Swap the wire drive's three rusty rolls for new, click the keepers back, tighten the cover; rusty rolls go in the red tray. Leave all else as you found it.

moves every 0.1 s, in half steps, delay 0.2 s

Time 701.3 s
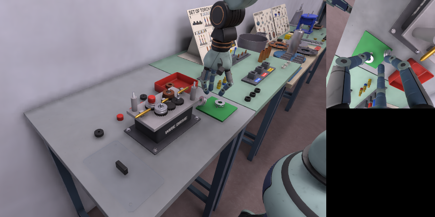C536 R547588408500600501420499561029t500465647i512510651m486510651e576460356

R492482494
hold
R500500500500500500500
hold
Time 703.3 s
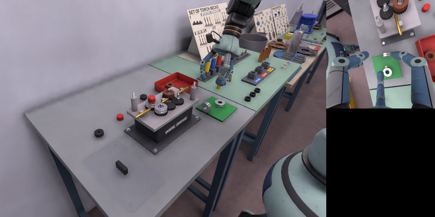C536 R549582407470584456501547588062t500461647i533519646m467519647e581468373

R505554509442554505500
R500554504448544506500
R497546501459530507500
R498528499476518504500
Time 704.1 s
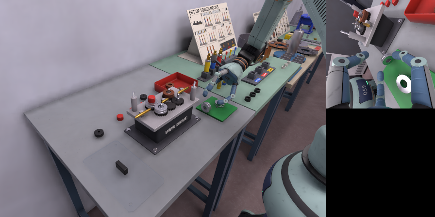C536 R549597409433547442536588531062t500461647i533519646m467519647e589492400

hold
R496506494
R490514488
R486522484
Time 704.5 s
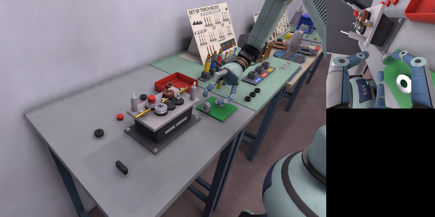C536 R549597409433547442536588531062t500461647i533519646m467519647e589492400

R484524483499500502500
R486520484
R488516488
R495510493
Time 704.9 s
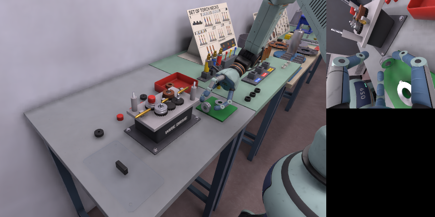C536 R546602405433546442535589530062t500461647i533519646m467519647e587495402

R498504499
hold
hold
hold
Ri491494502m510494502
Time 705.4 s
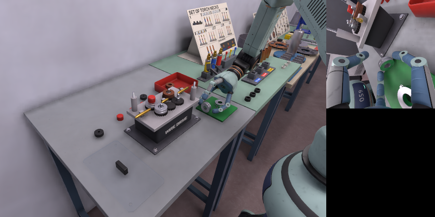C536 R545604404433546442535589530062t500461647i533519646m467519647e586496402

Ri492495503m508495503
Ri492495503m508495503
Ri491495502m509495501
Ri490495501m511494500
Ri489495500m512494499
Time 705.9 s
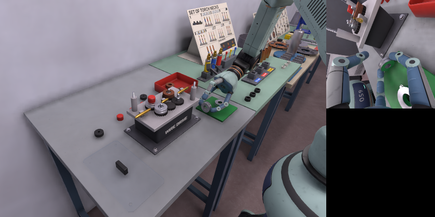C536 R545604404433547442535589530051t500461647i527515649m474515650e586496402

Ri485495498m514494498
Rm514496497
hold
Rm515498496
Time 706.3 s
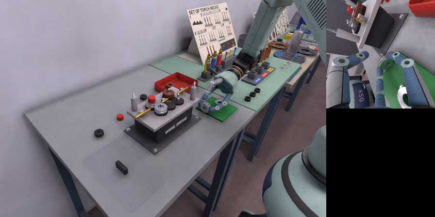C536 R545604404433547442535589530047t500461647i526512653m476511652e586496402

hold
hold
R503484499517492493500
R507470499531482486500
R510466494543470485500
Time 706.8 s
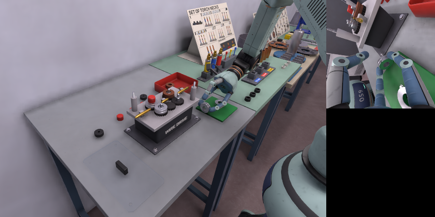C536 R545604404433547442535589530047t500461647i525512653m476511652e586496402

R513470491549458486500
R513478491547450490500
R514484489546444492500
R515490487544444493500
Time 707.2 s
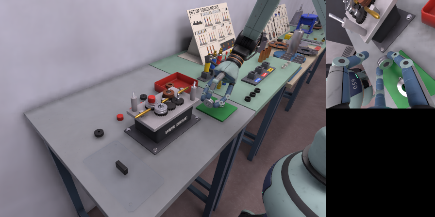C536 R547598403451570447533571562047t500461647i525512653m476511652e582481389

R517494488543442494500
R517498488540440495500
R517502488538440496500
R518506486538438496500
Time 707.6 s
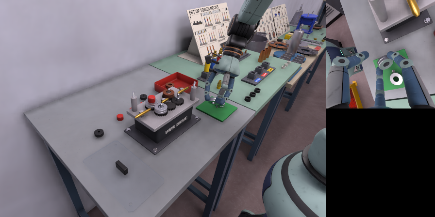C536 R552596401476588459502543590047t500461647i525512653m476511652e579471376

R518512486538438496500
R517518488538438496500
R518524491533440496500
R515532492528450498500
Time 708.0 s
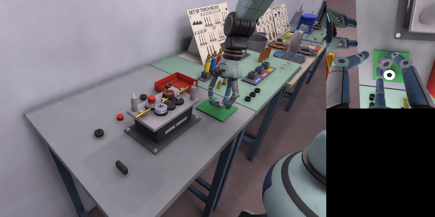C536 R556598399494598480459516590047t500461647i525511653m476511652e577465366

R510534494519466498500
R506522496510480498500
R503508499
hold
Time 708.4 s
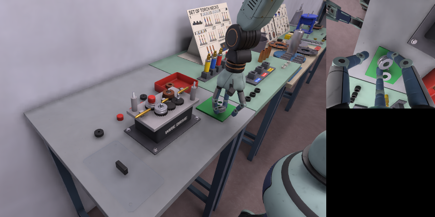C536 R559605398500600499429500570047t500461647i525511653m476511652e575464363

hold
hold
R500504500
R499508502
R499510502
